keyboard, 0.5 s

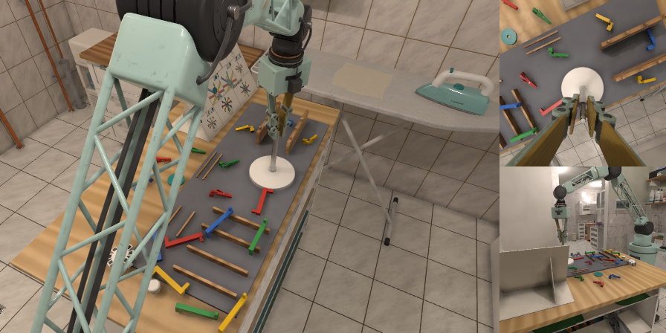R 108 676 821, 0 100 1, 84 0 54, 17. Base. Camera 1726, 2 72 70, 100 -3 0

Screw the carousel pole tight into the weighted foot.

> s1 e44 x6
